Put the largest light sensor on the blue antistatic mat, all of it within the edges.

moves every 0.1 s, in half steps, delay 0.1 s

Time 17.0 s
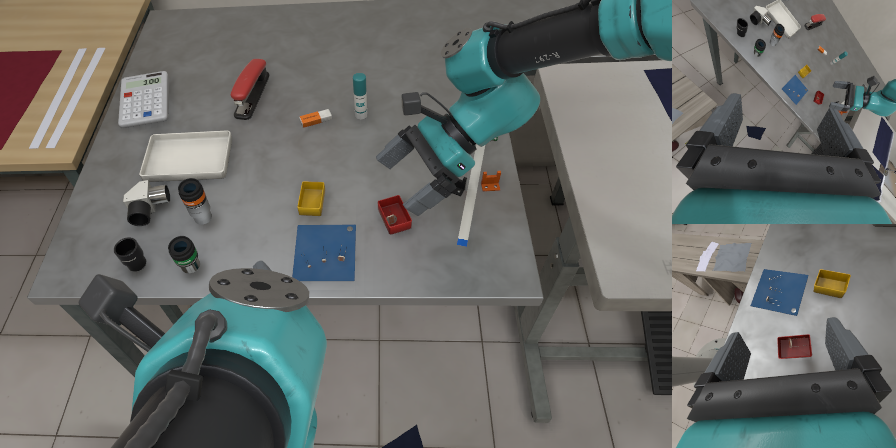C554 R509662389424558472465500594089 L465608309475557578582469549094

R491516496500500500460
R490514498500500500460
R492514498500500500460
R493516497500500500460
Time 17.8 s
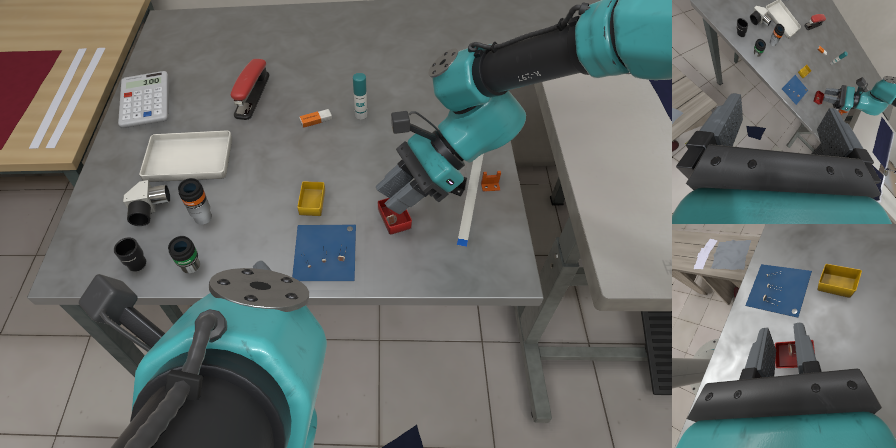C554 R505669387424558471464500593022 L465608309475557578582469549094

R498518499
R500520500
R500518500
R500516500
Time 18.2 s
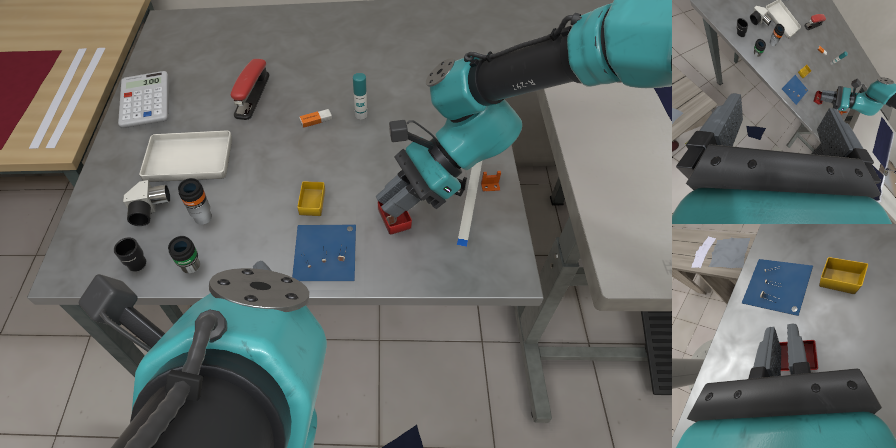C554 R505673387424558471464500593013 L465608309475557578582469549094

R498518499
R500518500
R500514500
R500508500
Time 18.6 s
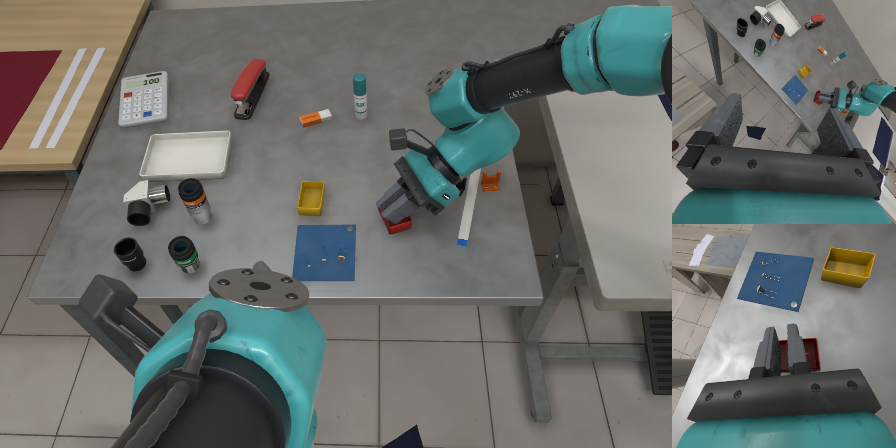C554 R505677387424558471464500593013 L465608309475557578582469549094

hold
hold
R500500500500500500488
hold
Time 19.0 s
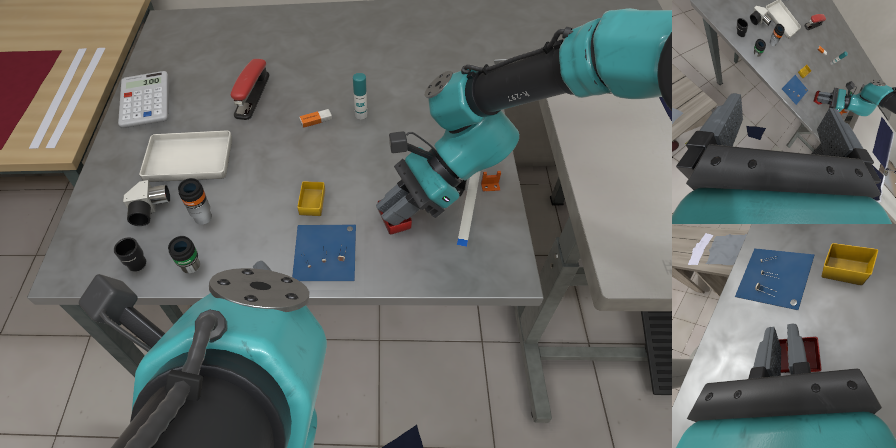C554 R505677387424558471464500593012 L465608309475557578582469549094

hold
hold
R500498500
R500490500
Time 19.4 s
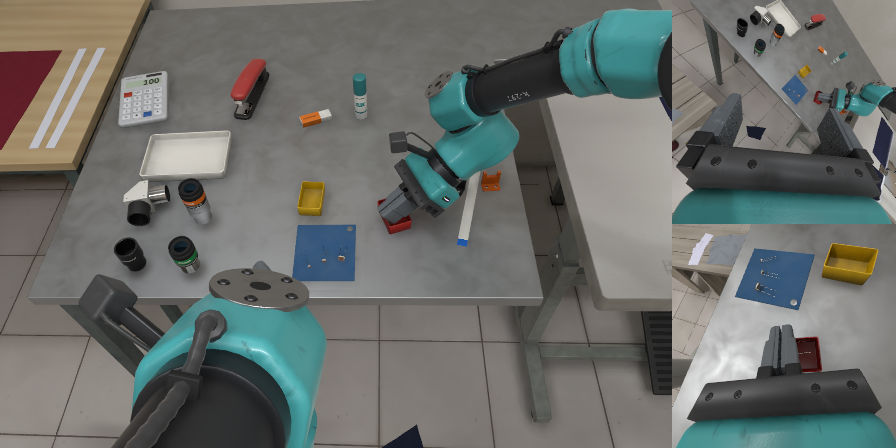C554 R505677387424558471464500593001 L465608309475557578582469549094

R500480500
R500468500
R500458500
R500460500
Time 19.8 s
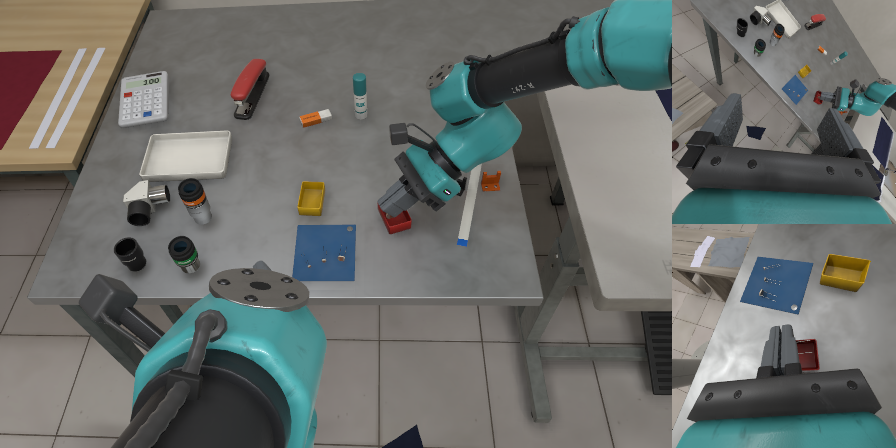C554 R505671387424558471464500593001 L465608309475557578582469549094

R500472500
R500486500
hold
hold
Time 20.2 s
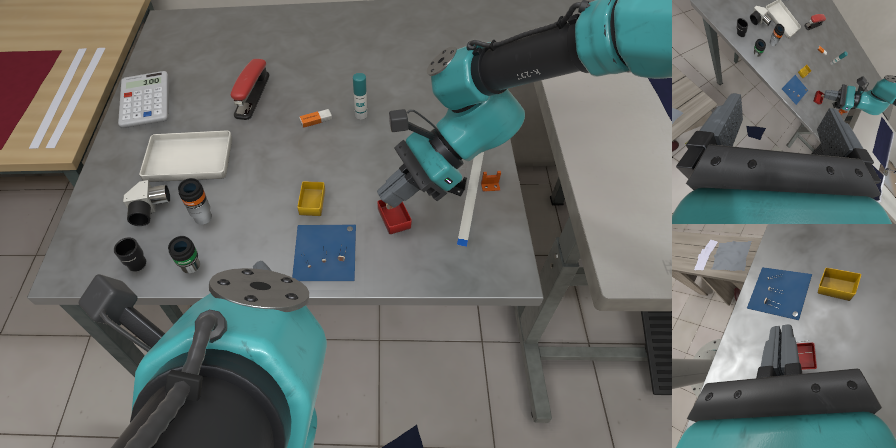C554 R505667387424558471464500593001 L465608309475557578582469549094

hold
R490500498498504499500
R478500494498508499500
R459500489496512500500
R439500484492518498500
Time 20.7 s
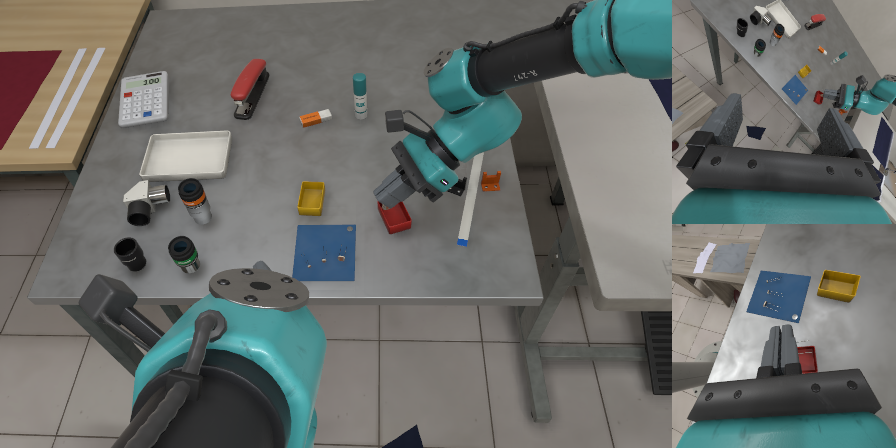C554 R501667386423558473468501595001 L465608309475557578582469549094

R420502478490526498500
R410502475488530497500
R405504475487530499500
R409506477489528499500
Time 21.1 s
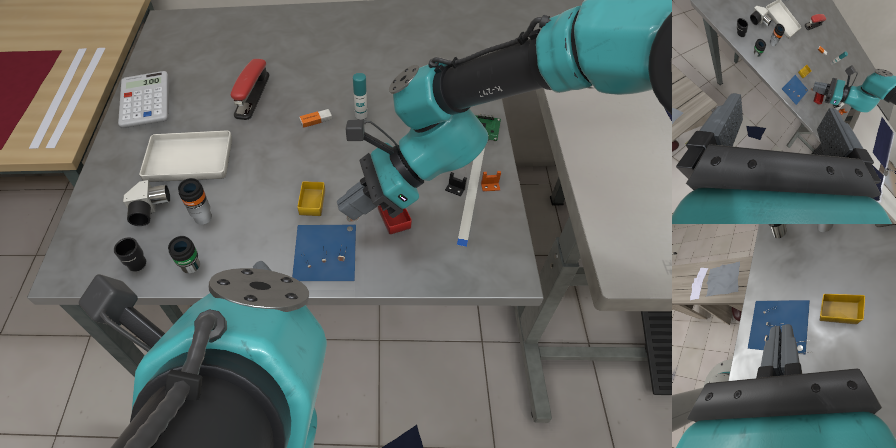C554 R486667382421558482484509598001 L465608309475557578582469549094

R435526483494518499500
R463540489498508499500
R486540496
R496526498
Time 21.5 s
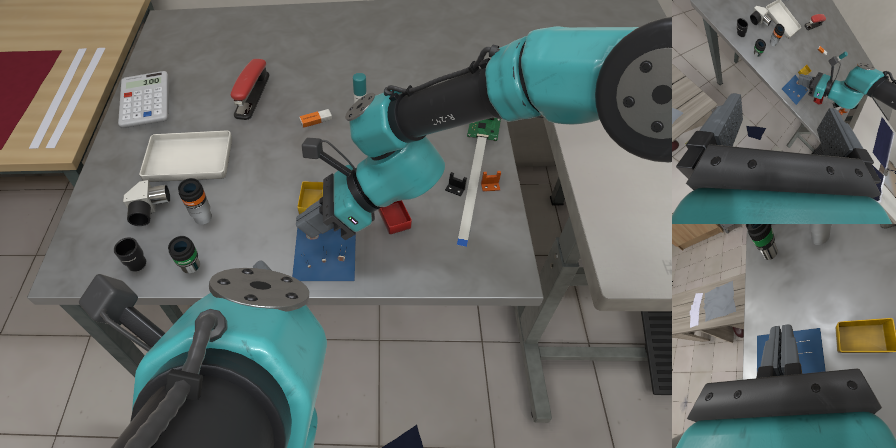C554 R471673378419558490498514599001 L465608309475557578582469549094

R500518500
R500512500
R502508501
hold
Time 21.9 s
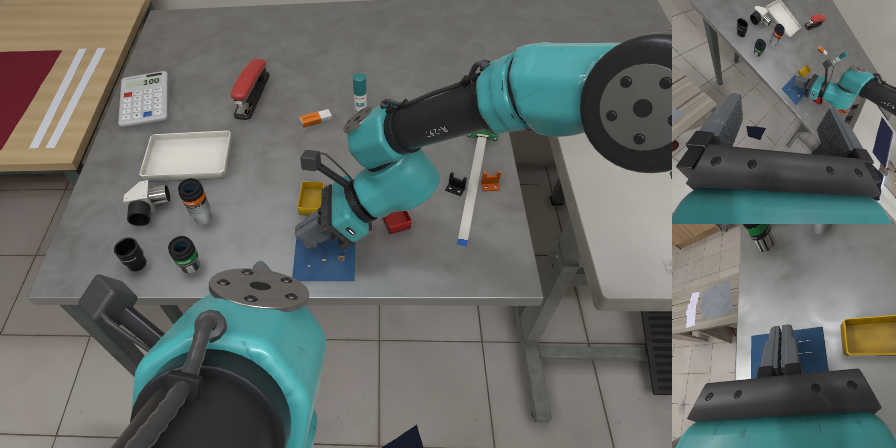C554 R471677378419558490498514599001 L465608309475557578582469549094

R500500500
hold
R500500500500500500513
hold
hold
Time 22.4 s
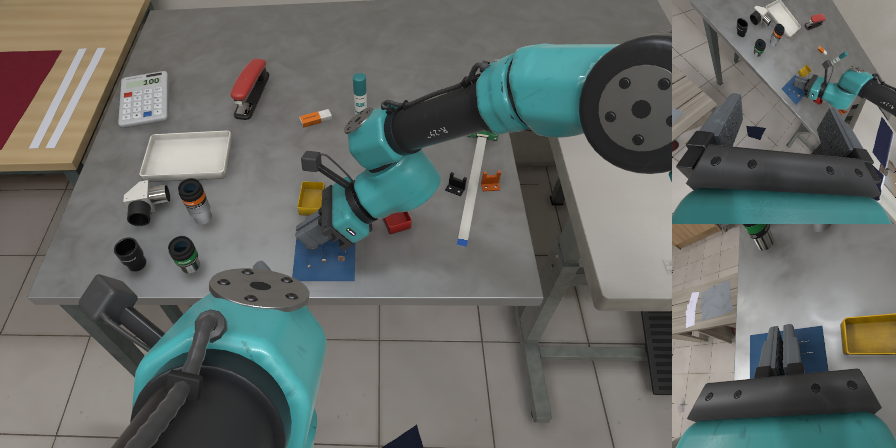C554 R471677378419558490498514599013 L465608309475557578582469549094

hold
R500498500
R500490500
R500476500500500500506
R504456500
